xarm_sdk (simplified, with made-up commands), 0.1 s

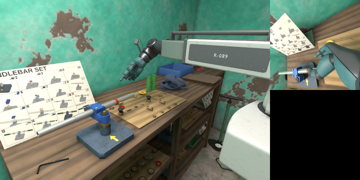R 659 155 210, -41 84 -35, 72 6 -69, 23, tips 15 19 122, 15 77 123, 7 36 86, -8 31 78, -18 32 70. Base. Camera -15 545 433, 77 -53 -36, -56 -83 2
arm.set_servo_cartesian([658.9, 155.3, 209.7, -117.1, -39.3, 43.9])
arm.set_gripper_position(206)
arm.move_thumb(15.4, 18.7, 121.9)
arm.move_index(15.4, 76.8, 122.7)
arm.move_middle(6.7, 35.8, 86.1)
arm.move_ring(-8.3, 31.0, 77.7)
arm.move_little(-18.2, 31.8, 69.9)
base.move(0.0, 0.0, 0.0)

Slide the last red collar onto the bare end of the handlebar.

arm.set_servo_cartesian([665.2, 150.9, 206.7, -125.3, -44.2, 54.3])
arm.move_thumb(15.7, 18.2, 121.9)
arm.move_index(15.4, 76.9, 122.7)
arm.move_middle(6.7, 35.9, 86.3)
arm.move_ring(-8.3, 31.0, 77.4)
arm.move_little(-17.9, 31.8, 70.5)
